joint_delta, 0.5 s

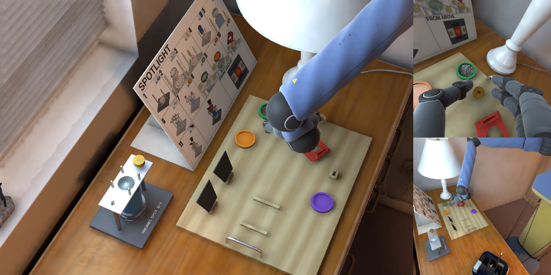R joints 79 57 -126 101 -71 -58 -75, 639 -663 820, 29 -68 -67, -80 -56 23, 37, tips 0 -30 176, 15 28 178, -15 29 178. Torso joints 857. Base. Camera 406 408 2222, 24 -53 -81, -92 -39 -1

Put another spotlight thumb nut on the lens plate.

R462498528479524488474501t500500500i500500500m500500500 B500500500
